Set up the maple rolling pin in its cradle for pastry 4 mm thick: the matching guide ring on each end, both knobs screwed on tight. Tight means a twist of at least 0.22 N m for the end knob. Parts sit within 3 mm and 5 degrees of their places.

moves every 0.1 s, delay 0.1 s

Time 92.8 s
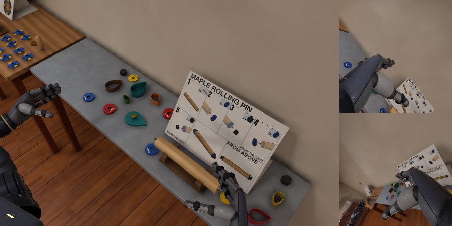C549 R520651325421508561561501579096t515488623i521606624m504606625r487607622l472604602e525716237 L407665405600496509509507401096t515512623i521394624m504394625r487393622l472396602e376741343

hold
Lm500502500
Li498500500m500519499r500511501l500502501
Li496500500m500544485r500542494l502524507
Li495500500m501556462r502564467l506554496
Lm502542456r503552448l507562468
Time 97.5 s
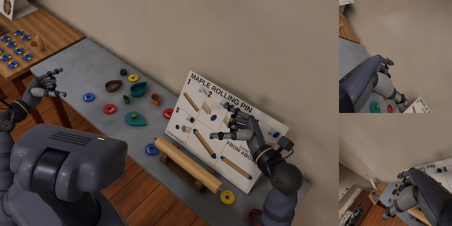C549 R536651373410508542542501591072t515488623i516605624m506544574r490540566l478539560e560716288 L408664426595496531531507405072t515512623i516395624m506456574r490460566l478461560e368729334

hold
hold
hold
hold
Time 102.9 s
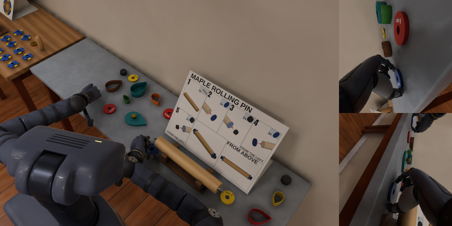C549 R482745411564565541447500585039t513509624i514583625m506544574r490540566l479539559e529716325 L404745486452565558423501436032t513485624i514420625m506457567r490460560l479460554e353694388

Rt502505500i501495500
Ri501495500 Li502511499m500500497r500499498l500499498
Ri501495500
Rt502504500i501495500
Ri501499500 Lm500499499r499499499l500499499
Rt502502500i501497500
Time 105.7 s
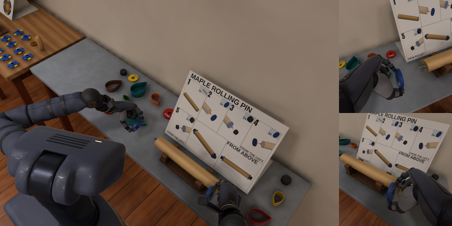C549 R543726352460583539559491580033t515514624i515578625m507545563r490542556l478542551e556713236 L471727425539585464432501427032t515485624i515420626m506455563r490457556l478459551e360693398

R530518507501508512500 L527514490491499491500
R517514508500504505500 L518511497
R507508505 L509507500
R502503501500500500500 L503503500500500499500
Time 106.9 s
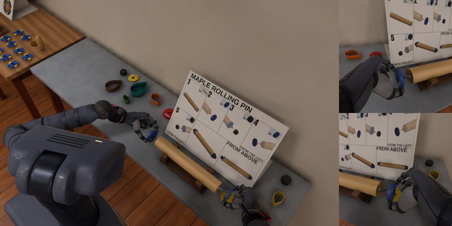C549 R553732355452576544567500574033t513514624i515578625m507545563r490543556l478542551e555716237 L482733420549575456432501426032t515485624i515420626m506455563r490457556l478459551e367704397

R494500505 L504501495
R494499505 L505500495
R494500505 L506500495t500490499
R494500506 L506500495
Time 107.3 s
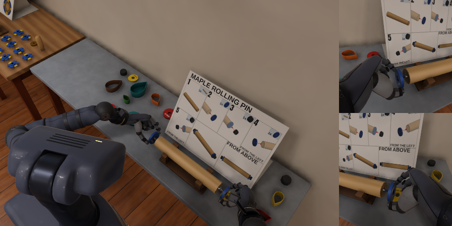C549 R551732357452576545568500573033t513514624i515578625m507545563r490543556l478542551e555718240 L484733418548576456432500427032t515485624i515420626m506455563r490457556l478459551e368706397

R494500506 L505500495
R494500505 L505499495
R494500505 L504499495
R495499504t502510499 L503500497
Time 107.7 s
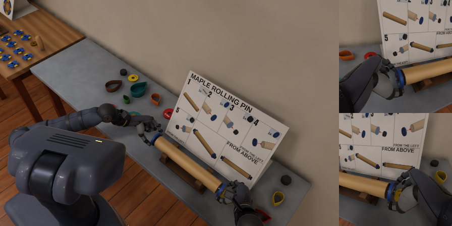C549 R548732360452576545568500573033t513514624i515578625m507545563r490543556l478542551e554720243 L487733416548575456432501427032t514485624i515421625m506455563r490457556l478459551e370708397

R497499502 L502500498
R499500501 L501500499
hold
hold
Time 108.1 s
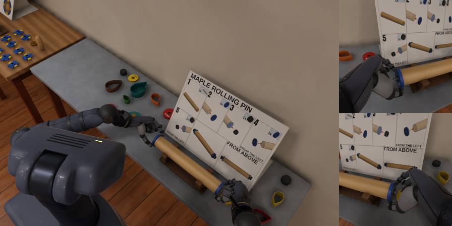C549 R547732361452576545568500573033t514514624i515578625m507545563r490543556l478542551e554721244 L487733415548576456432500427032t514485624i515421625m506455563r490457556l478459551e370708397

Rt501508499i501492499 Lt500492499i500508499
Rt500503500i500497500 Lt500497500i500503500
Rt500499500i500501500 Lt500501500i500499500
Rt500498500i500502500 Lt500502500i500498500
Rt500497500i500503500 Lt500503500i500497500
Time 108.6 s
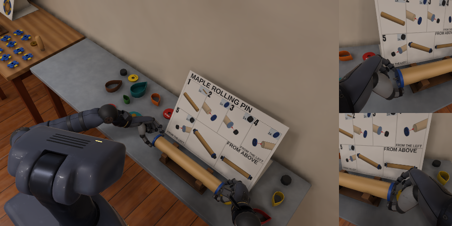C549 R547732361452576545568500573035t514513624i515580625m507545563r490543556l478542551e554721244 L487733415548575456432500427034t514486625i515419626m506455563r490457556l478459551e370708397

Rt500496500i500504500 Lt500504500i500496500
Rt501494500i500507500m500499505r500498504l501498504 Lt500507500i500494500m500501505r500502504l500500503
Rm500498507r500499503l500499503 Lt501506500m500500506l500501503
Rm500498508r500498507l501498506 Lm500500506r500502507l501502506
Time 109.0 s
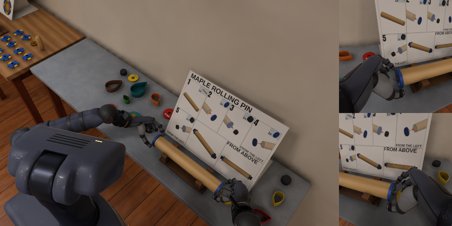C549 R547732361452576545568500573042t514508624i515586625m507544565r490542558l478541552e554721244 L487733415548575456432500427042t514492625i515414626m506456565r490458558l478459552e370708397

Rm499500506r500499504l500499503 Lm500500506l500501504
Rm499501504l500500502 Lm500501505r500500504l500500503
R502497498r500500502l500500502 L498498502m500501504r500500502l500500502
R505494495r500500502 L495495506500500501500r500500502
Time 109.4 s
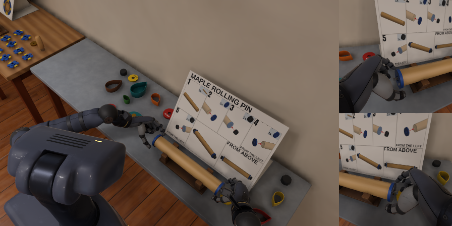C549 R547732361452576545568500573045t515506624i515588625m506543573r490540562l478540556e554720243 L487733415548575456432500427045t515494624i515412625m506456573r490459563l478460557e370708397

R510489492m500500501r500500502 L490492514501500501500r500500502
R514485488r500500502l501500501 L487489523503500502500l501500501
R520480485r500500502l501500501 L484489532505501505500
R525478484 L481489540509502507500
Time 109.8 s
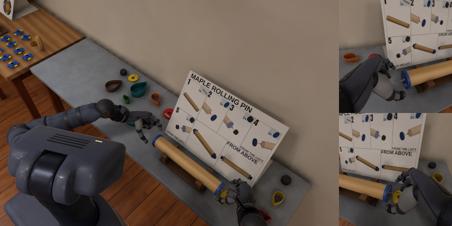C549 R552727357452576545568500573045t515506624i515588625m506544574r490540565l478540558e557714239 L483729423546578458432501427045t515494624i515412625m506456574r490459566l479460559e368701400

R530477485l500499501 L481490545513502510500l500501501
R532477487500499500500 L481491547515503513500
R535479491500497497500 L482493548517503515500
R537482495499494492500 L482495548518503515500
